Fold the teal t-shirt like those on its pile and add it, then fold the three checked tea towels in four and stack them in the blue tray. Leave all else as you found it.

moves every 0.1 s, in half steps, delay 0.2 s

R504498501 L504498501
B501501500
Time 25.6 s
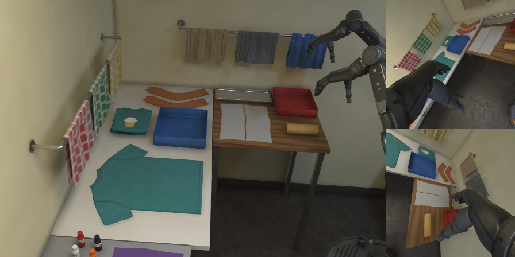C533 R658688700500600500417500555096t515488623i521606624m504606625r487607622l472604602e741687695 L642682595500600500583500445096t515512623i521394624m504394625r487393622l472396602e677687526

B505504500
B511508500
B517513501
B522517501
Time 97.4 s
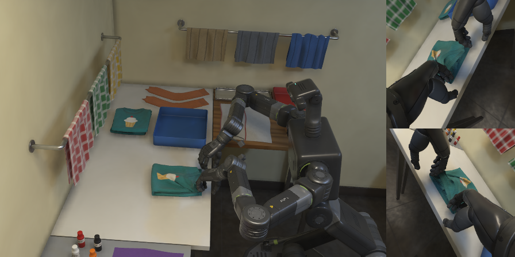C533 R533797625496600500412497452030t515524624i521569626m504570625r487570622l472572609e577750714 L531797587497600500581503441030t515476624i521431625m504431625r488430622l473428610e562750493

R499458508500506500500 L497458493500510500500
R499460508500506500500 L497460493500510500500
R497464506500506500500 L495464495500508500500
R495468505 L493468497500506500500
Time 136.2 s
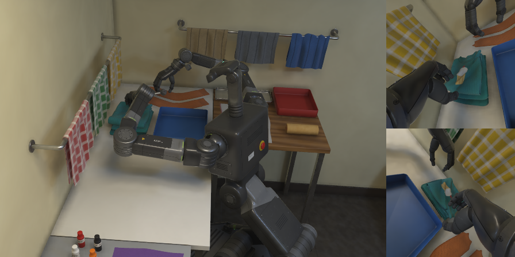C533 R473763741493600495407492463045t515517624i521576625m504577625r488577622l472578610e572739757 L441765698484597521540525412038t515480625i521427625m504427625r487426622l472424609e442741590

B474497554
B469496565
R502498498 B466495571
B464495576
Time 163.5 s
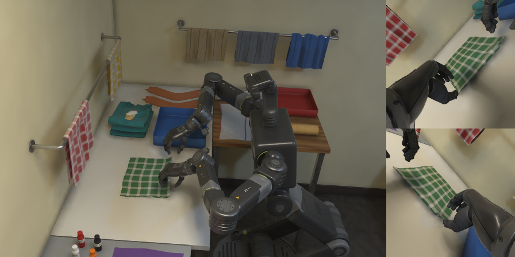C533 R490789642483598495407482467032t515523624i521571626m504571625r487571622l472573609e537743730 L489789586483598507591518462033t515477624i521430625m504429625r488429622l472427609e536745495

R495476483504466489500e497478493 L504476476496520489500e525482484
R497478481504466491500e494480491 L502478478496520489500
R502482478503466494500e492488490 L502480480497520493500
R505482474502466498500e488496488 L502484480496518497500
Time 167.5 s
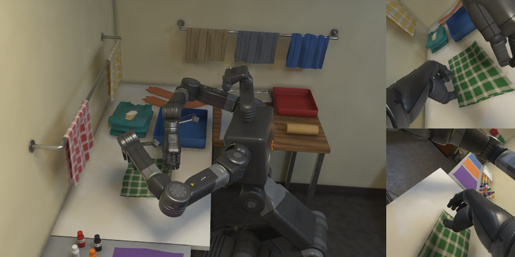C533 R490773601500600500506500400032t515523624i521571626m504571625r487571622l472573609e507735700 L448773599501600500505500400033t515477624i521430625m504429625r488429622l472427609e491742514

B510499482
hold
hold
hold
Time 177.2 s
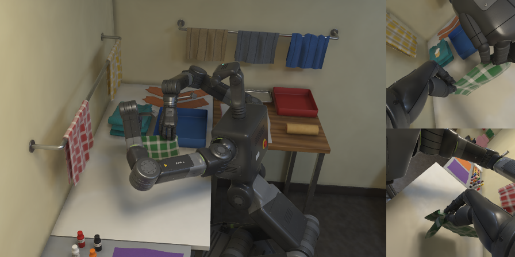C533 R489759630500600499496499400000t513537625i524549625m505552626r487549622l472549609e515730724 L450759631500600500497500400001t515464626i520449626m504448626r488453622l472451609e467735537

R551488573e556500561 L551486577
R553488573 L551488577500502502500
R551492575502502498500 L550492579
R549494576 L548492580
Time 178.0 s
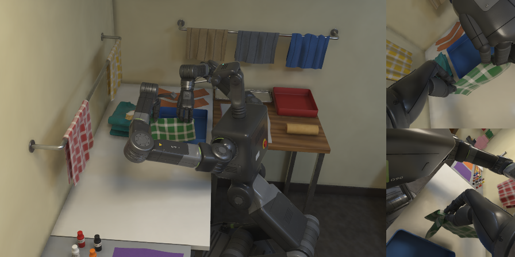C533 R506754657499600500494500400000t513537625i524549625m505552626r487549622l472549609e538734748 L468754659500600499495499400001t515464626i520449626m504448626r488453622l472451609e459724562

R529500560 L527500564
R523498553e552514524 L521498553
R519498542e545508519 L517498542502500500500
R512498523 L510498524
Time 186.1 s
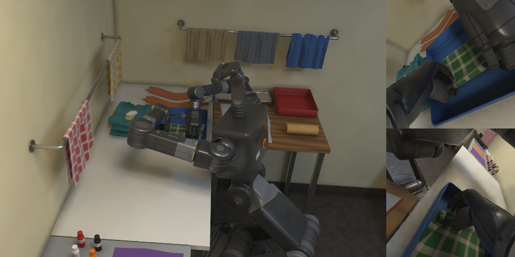C533 R517800693500600500495500400024t516527624i521566625m504565625r488566621l473568610e577760762 L479800695500600500494500400023t515472624i521434625m504434625r488435621l472432609e456737597

R502422500t500501500 L502422500e508462500
R502410509 L498410510e512454502
R505408515 L499406516500498500500
R505414519500492500500 L497414516500486500500
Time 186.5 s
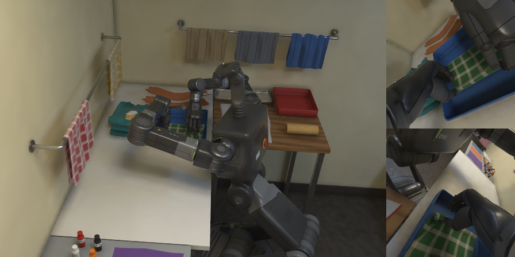C533 R517787693500600500495500400022t515528624i521565626m504565625r488566621l473568610e575757762 L479787695500600500495500400022t515472624i521435625m504435625r488434621l472432609e457731595

R502430521500484500500 L496430511500474500500
R499438524500478500500 L492438511500468500500
R499444528500478498500 L492442511500466500500
R498450530500478498500 L488448510500466500500e526452515
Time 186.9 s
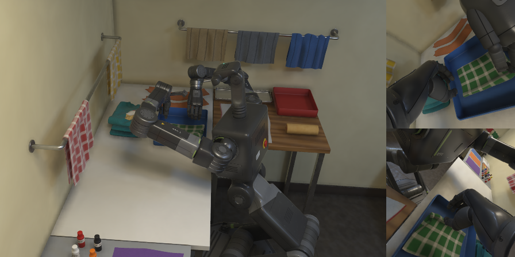C533 R518771698499600500501500400022t515528624i521565626m504565625r488566621l473568610e573751762 L478772699500600500506500400022t515472624i521435625m504435625r488434621l472432609e460722597

R498458534500480500500 L488456510500466500500
R495468538500480500500 L486468510502468500500
R495478538502480500500e488490498 L484478509502470502500
R496488524 L489488504500480502500
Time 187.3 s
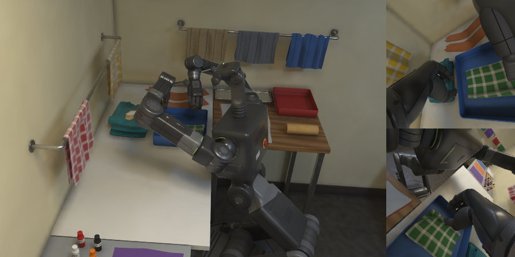C533 R517762705500600499516499401022t515528624i521565626m504565625r488566621l473568610e569749762 L475762701500600500529500404022t515472624i521435625m504435625r488434621l472432609e465713600

R499494508
R500498498500498498500 L501496496500498500500
hold
R501498496500500500500 L500498498
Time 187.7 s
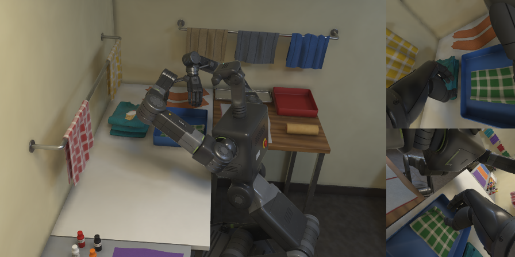C533 R517760709500600500523500403022t515528624i521565626m504565625r488566621l473568610e568747761 L473760703500600500540500408022t515472624i521435625m504435625r488434621l472432609e467710602

hold
R502498498
L503498496
hold
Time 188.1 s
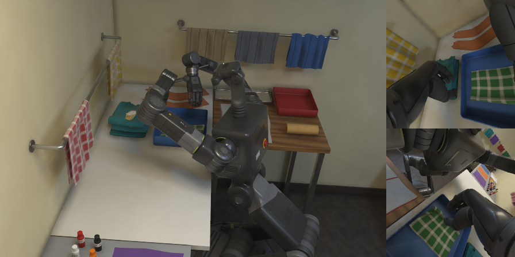C533 R517760709500600499524499403022t515528624i521565626m504565625r488566621l473568610e567748761 L473760703500600500540500408022t515472624i521435625m504435625r488434621l472432609e467710602

hold
hold
R492478511496514501500t500495500i500505500m500505500r500505500l500505500 L494478491504492503500t500506500i500494500m500494500r500494500l500494500
R483458525492528500500t500491500i500509500m500509500r500509500l500509500 L486460485507486505500t500509500i500491500m500491500r500491500l500491500
R477446534489534502500 L483446481511482506500
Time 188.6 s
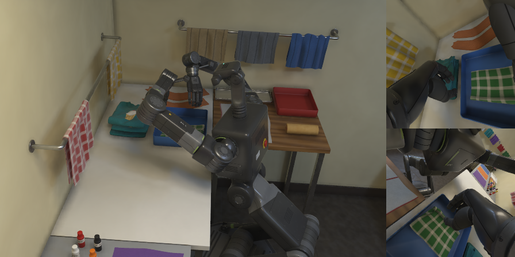C533 R517760709500600499524499403022t515528624i521565626m504565625r488566621l473568610e568748761 L473760703500600500540500408022t515472624i521435625m504435625r488434621l472432609e467710602

R475448534489534502500 L481448480511480506500
R471448533489534502500 L481448482511480506500e518468481
R469448533487536502500 L481448484509480508500
R467448533487536502500e506480499 L480446486509480508500
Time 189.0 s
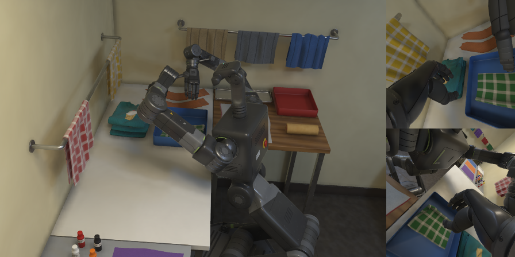C533 R512752715498600493503493400038t515520624i521574626m504574625r488575621l472577610e570746762 L470752700496600506550507414039t515480624i521426625m504426625r488426622l472423609e469705597

R467448533489536502500e502480498 L480446486509480508500
R466448530489536502500e498480498 L480448488511480508500
R464450530489534502500 L479452490511480506500
R462448531489534502500 L479448494511480506500
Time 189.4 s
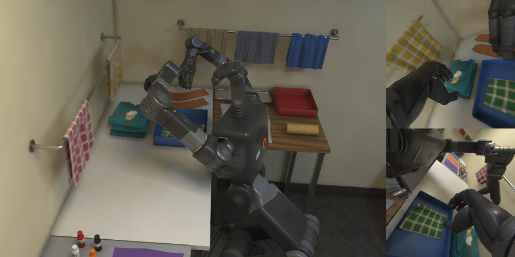C533 R505741722495599485478484404039t515520624i521574626m504574625r488575621l472577610e571742761 L466741698490599511561515422040t515480624i521426625m504426625r488425622l472423609e473698594

R460450531489534502500 L481450494509482508500
R460448531488534508500 L480448496508482512500
R458448529488534512500 L480448496510482514500
R456446528489532514500 L482448497509482516500
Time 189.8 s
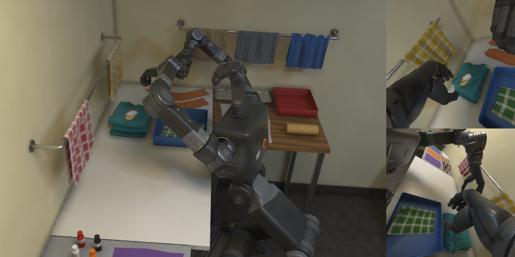C533 R497732729489597479456476413039t515520624i521574626m504574625r488575621l472577610e569739761 L461732697483597516570523433040t515480624i521426625m504426625r488425622l472423609e476694593

R452446530489532514500 L482446499511482516500
R449446531489532514500 L480446498509482516500e530478512
R445448530489532514500e489482494 L478446498509482516500
R443450530489532514500 L480448498509482516500
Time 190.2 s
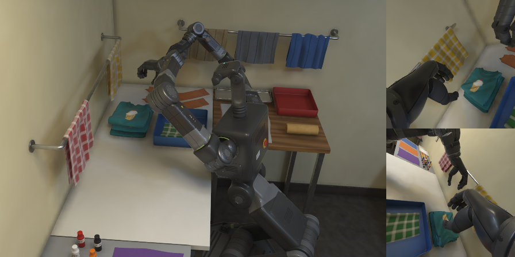C533 R489723734478594475442467425039t515520624i521574626m504574625r488575621l472577610e566736760 L457723697473594519575533442040t515480624i521426625m504426625r488425622l472423609e480690594

R442448528489534516500 L480448500511482516500
R438450527489534516500 L478452500511482516500e510498520
R436452527489532516500 L476452499509482516500e504506523
R432454524489532514500 L473454501509482516500
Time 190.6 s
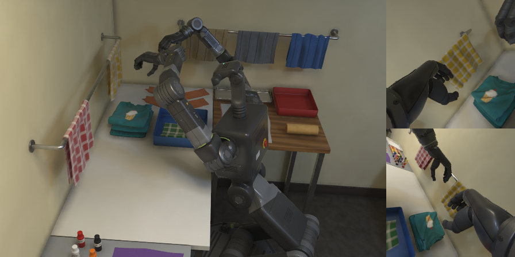C533 R477712741464589474431455443039t515520624i521574626m504574625r488575621l472577610e563732758 L452712698460589521577545454040t515480624i521426625m504426625r488425621l472423609e486687596

R433456520489532514500 L469458500509482516500
R430458517490532519500 L469460502508484520500
R428462517492530523500e476492489 L465462504508484522500
R424466516495528526500e474494489 L462464507508486524500
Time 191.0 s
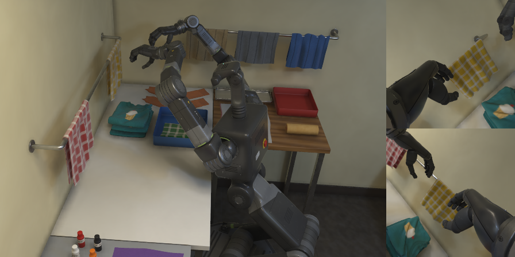C533 R461702748448582477425443466039t515520624i521574626m504574625r488575621l472577610e558729756 L445702699447582520576557469040t515480624i521426625m504426625r488425621l472423609e487687601

R422468516495526526500e470496486 L457466510508486524500
R422472512496524524500 L457472510508488524500e500516535
R429476509496522520500 L460476509506488522500e489524535
R440482505497518518500 L464482507505490517500e482530533
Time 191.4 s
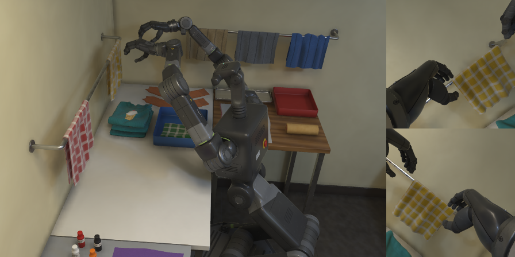C533 R446695752432572485430430483039t515520624i521574626m504574625r488575621l472577610e552727753 L437695700433572518569569480040t515480624i521426625m504426625r488425621l472423609e490687606

R453484501499514514500 L473484505504492513500e483528527
R474490499499508508500 L486490501e488520518
R490494498501504504500 L496494499501498504500
L503496496502500502500
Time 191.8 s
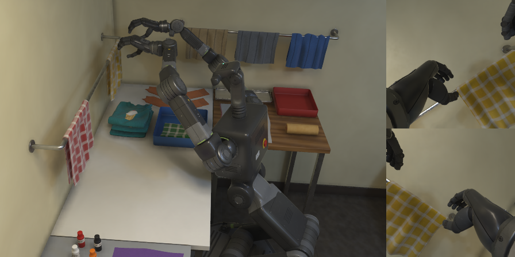C533 R433691755423563492438422494039t515520624i521574626m504574625r488575621l472577610e545726750 L429691702424563515562578487040t515480624i521426625m504426625r488425621l472423609e487692612

hold
hold
hold
R501498494
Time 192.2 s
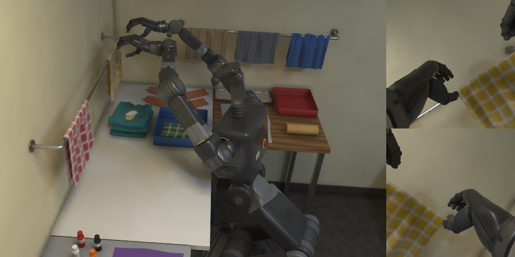C533 R431690755421561494439421495039t515520624i521574626m504574625r488575621l472577610e544726750 L428690703423561515560579488040t515480624i521426625m504426625r488425621l472423609e487693613

R500498492 L499498496
hold
hold
hold
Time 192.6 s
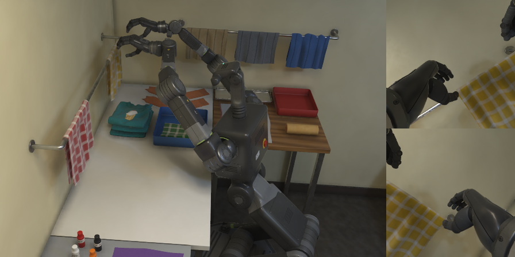C533 R431690755421561494439421495039t515520624i521574626m504574625r488575621l472577610e544726750 L428690703423561515560579488040t515480624i521426625m504426625r488425621l472423609e486693613

R491500496499500496500 L489502496499500496500e489514506
R476504498500500492500 L476506498500500492500e479526512
R460510499500500488500 L460512499498500487500e472538517
R453514499503500486500 L453516499498500487500e476538522
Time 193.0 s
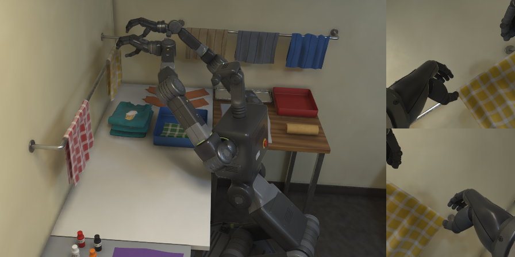C533 R430690755422562494438421495039t515520624i521574626m504574625r488575621l472577610e544726749 L428690703423562515561578488040t515480624i521426625m504426625r488425621l472423609e486694613

R451518499503500486500 L451520499497500485500e477542524
R456522498503502486500 L455524500498500487500e481538523
R462526497 L462526499500500492500e483534517
R470528496501500496500 L468526498e486526510
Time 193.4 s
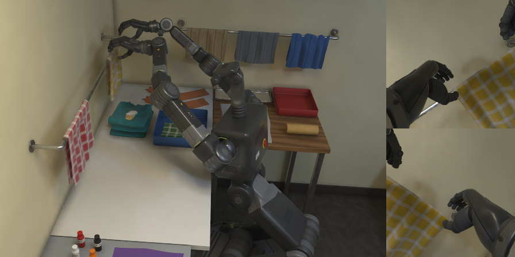C533 R420695755429570494430428494039t515520624i521574626m504574625r488575621l472577610e533721740 L417695703430571514569571486040t515480624i521426625m504426625r488425621l472423609e481701616

R476528499 L476526498500500500500
R482524499 L480522496
R491512496 L491510496
hold
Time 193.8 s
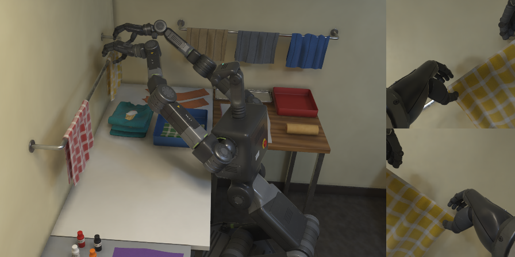C533 R414700755431572494428431494039t515520624i521574626m504574625r488575621l472577610e525719731 L412700704432572513571569486040t515480624i521426625m504426625r488425621l472423609e478706618

hold
L503498496
hold
hold
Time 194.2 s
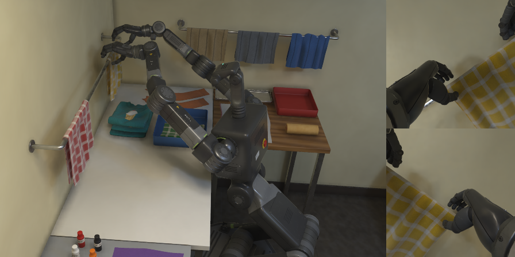C533 R413702756431572494428430494039t515520624i521574626m504574625r488575621l472577610e524720730 L410702704432572513571569486040t515480624i521426625m504426625r488425621l472423609e477707618

hold
R505496493
hold
hold
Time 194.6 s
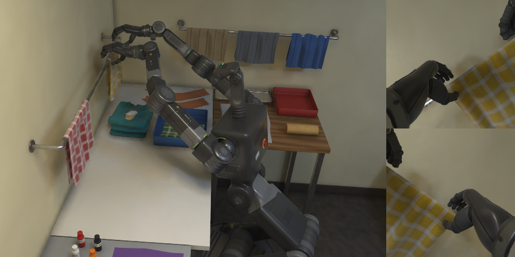C533 R413702756431572494428431494039t515520624i521574626m504574625r488575621l472577610e524720730 L410702704432572513571569486040t515480624i521426625m504426625r488425621l472423609e477707618

hold
R503498494
hold
Rt500506500i500493500m500495500r500496500l500496500 Lt500494500i500504500m500505500r500505500l500505500
hold
Rt500506500i500493500m500495500r500496500 Lt500494500i500504500r500505500l500505500
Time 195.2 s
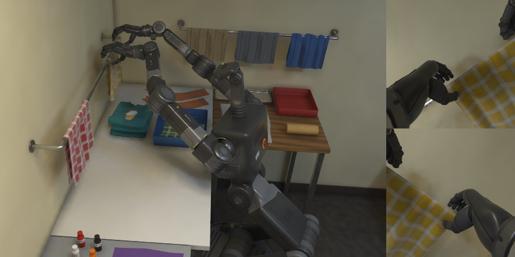C533 R413702755431572494428431494039t515520624i521574626m504574625r488575621l472577610e524720731 L410702703432572513571569486040t515480624i521426625m504426625r488425621l472423609e477707618

Rt500505500i500493500m500495500r500496500l500496500 Lt500496500i500504500m500505500r500505500l500505500
Rt500504500i500493500m500495500r500496500l500496500 Lt500496500i500504500m500505500r500505500l500505500
Rt500504500i500493500m500495500r500496500l500496500 Lt500496500i500504500r500505500l500505500
Rt500504500i500493499m500495500r500496500l500495500 Lt500496500i500504500m500505500r500505500l500505500
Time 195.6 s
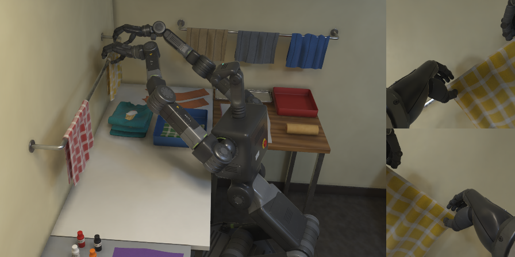C533 R413702755431572494428431494026t515526624i521566626m504568625r488570621l472573610e524720731 L410702703432572513571569486029t515474624i521430625m504431625r488431622l472429609e477707618

Rt500504500i500492499m500495500r500496500l500495500 Lt500496500i500504500m500505500r500505500l500505500
Rt500505500i500491499m500495500r500496500l500494500 Lt500495500i500504500r500505500l500506500
Rt500506500i500496499m500495500r500496500l500494500 Lt500494500i500504500m500505500r500505500l500506500
Rt500507499m500495499r500496500l500494500 Lt500494499i500504500m500505500r500505500l501506500
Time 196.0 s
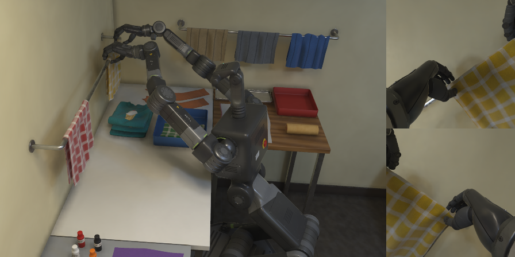C533 R413701755431572494428430494017t515529625i521562626m504562626r488565621l472567610e524720731 L410702703432572513571569486020t515471625i521435625m504437625r488438622l472435609e477707618

Rt500503499m500494499r500496500l500494500 Lt500492499i500505500m500505500r500505500l501506500
Rm500493499r500496500l500494500 Lt500497499i500505500m500506500r500505500l500506500
Rt500508498i499494498m500497499r500493500l500494500 Li500506500m500507499r500505500l500506500
Rt501514497i499491498m500496498r500493500 Li500507500m500505499r500501500l500506500
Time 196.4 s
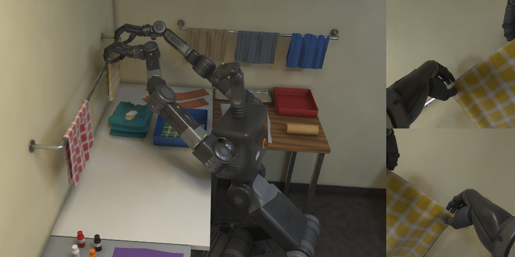C533 R413701755431572494429430494016t515529625i522561626m504559626r488560621l472559610e524720730 L410702703432572513571569486015t515470625i521439626m504441626r488444622l473444609e477707618

Rt501520495i499489497m501495497r500494500 Li500508499m500502498
Rt501520494i499489496r500498499 Lt500491498i499505498m500504498r500502499l500501500
Rt501520494i499488496m500494497r501496498 Lt501486497i499508497m500506498r500502499
Rt501520494 Lt501481495i499511496m501507498
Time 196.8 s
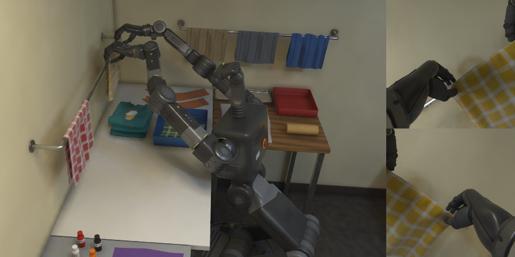C533 R414701755430572494429430494014t515530625i521560627m504559626r487556623l472554610e524720730 L410701703432572514570570486015t515471625i522441627m504443626r487446622l472450610e477707618

Rr500498499 Lt501486497i500509497m501506498
Lt501488497i500508497
Rt500509497i500495498m501498499
Rt500510497m501497499
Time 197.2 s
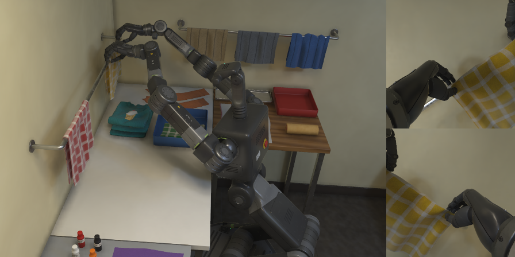C533 R415700755430571494429430494002t516538624i520554625m504556625r488553621l472554610e525719730 L411701703432572514570570486012t515469625i521441627m504443627r487447621l472449610e477707618

Rt500511496i500494498
hold
Rm500496499l501499500 Li499507498
hold
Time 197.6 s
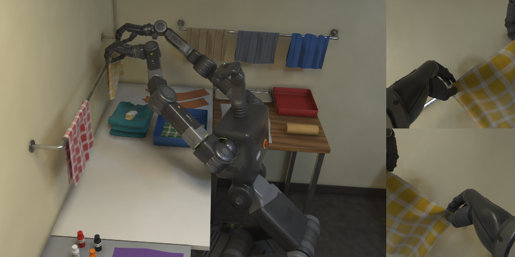C533 R415700755430571494429430494001t516539623i520554625m504557625r487554621l472554610e525719730 L411701703432572514570570486011t516469625i522442626m504443627r487447621l472449610e477707618

hold
Rt500511496 Lt500489497
hold
hold
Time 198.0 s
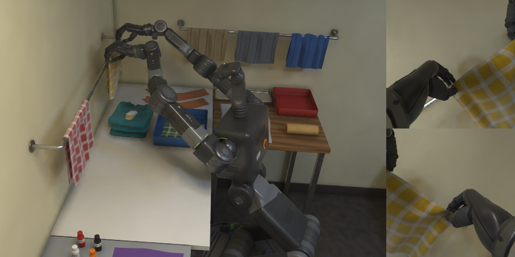C533 R415700755430571494429430494001t516539623i521554625m504557625r487554621l473553610e525719730 L411701703432572514570570486011t516469625i521442626m504443627r487447621l472449610e477707618

hold
hold
hold
R493510497 L494506499
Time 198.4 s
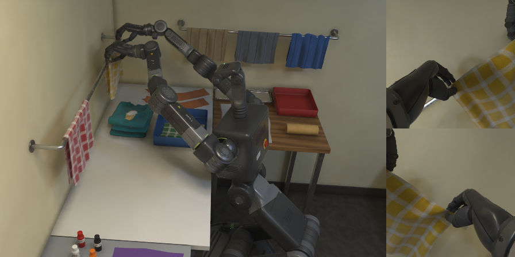C533 R415700755430571494429430494001t516539623i521554625m504557625r487554621l473553610e525719730 L411701703432572514570570486010t516468625i521443626m504444627r487448621l472449610e477707618

R494508497i500494498 L496504499
R496506497 L498502498
R496504497 L500500498
R498502498 L500498498
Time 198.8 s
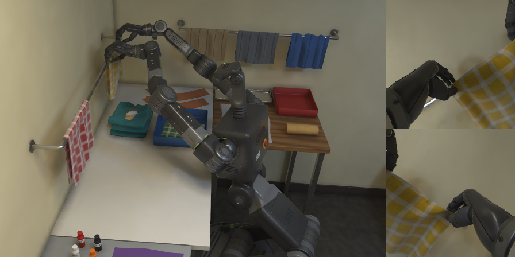C533 R415700755430571494429430494001t516539623i521554625m504557625r487554621l473553610e525720731 L411701703432572514570570486010t515468625i521443626m504444626r487448621l472449610e477707618

R501500496 L503498496
R503498496 L501498496t500492498i500504499m500504498
R505498497 L503498496t500492498i500504499
R505496497 L503496494t501492497i500505498m500504498
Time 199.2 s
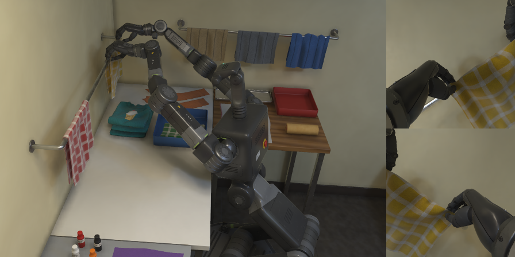C533 R415700755431572494428430494000t516540623i521554625m504557625r487554621l473553610e525720731 L412700703432572514570570486001t516462623i521446625m504446626r487448621l472449610e478706618

R507496497 L505494495t501491497i499505498m500505498l500501500
R507492495 L507494495t501490496i499506497
R509492496 L509492498t501489496r500501500
R511490496 L509490496
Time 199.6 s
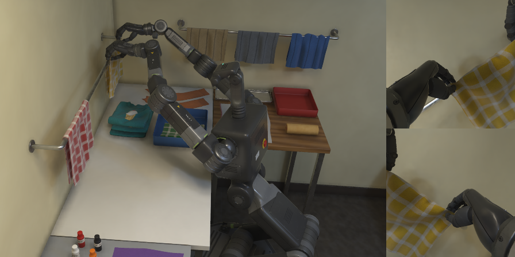C533 R415699755431572494428431494000t516540623i521554625m504557625r487554621l473553610e526720733 L412699703432572513571569486000t516461623i521447625m504447625r487448621l472450610e478706618

R513490496t501510496 L511488496i500507498
R515486497i499493497m500496498 L513486494
R515484495 L515484495r500501500
R515484495 L515484495
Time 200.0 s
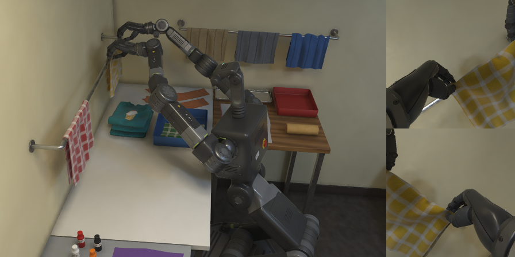C533 R417698755431572494428430494000t516540623i521554625m504556625r487554621l473553610e528720734 L413698703432572513571569486000t516461623i521447625m504447625r487449621l472450610e478705618

R515486495i500493498 L513486494
R515488497 L511488494
R513488496 L509490496r500501500
L507492495
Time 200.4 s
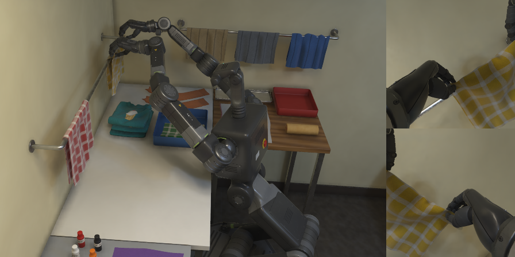C533 R420695755431572494428430494000t516540623i521554625m504556625r487554621l473553610e530719736 L416695703432572513571569486000t516461623i521447625m504447625r487449621l472450610e479704618

hold
Lr500501500
hold
hold
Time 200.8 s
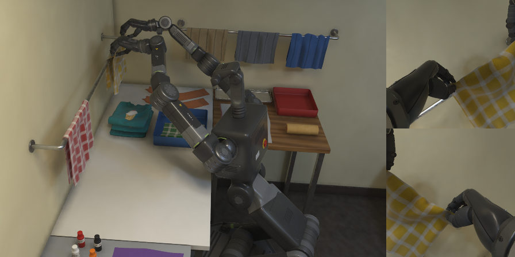C533 R421694755431572494428430494000t516540623i521554625m504556625r487554621l473553610e531719736 L417694703432572513571569486000t516461623i521447625m504447625r487450621l472450610e480703618

Lr500501500
hold
hold
Lr500501500
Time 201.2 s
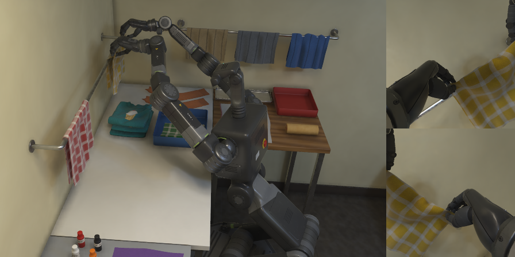C533 R421694755431572494428430494000t516540623i521554625m504556625r487554621l473553610e531719736 L417694703432572513571569486000t516461623i521447625m504447625r487451621l472450610e480703618

hold
hold
Lr500501500
hold
hold
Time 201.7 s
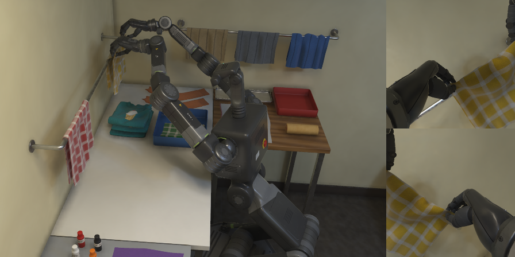C533 R421694755431572494428431494000t516540623i521554625m504556625r487554621l473553610e531719736 L417694703432572513571569486000t516461623i521447625m504447625r487452621l472450610e480703618

Lr500501500
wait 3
R513484494 L513484496
R527470495 L527470495500500498500
R543452496500500498500 L546454494
R554448496501500496500 L554448492498500498500
